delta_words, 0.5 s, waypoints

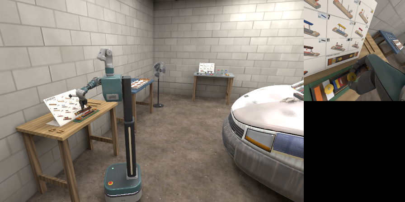R -749 654 1638, 0 100 -1, -31 1 95, 18, tips 14 27 125, 24 61 125, 6 60 125, -10 43 56, -22 42 51. Base. Camera 768, 0 33 94, 100 0 0

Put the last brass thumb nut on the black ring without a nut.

R left 1 near 1 cw 6 tipright 1 close 15t505515496i498490497m500496499r500499499l501499501 B500500500
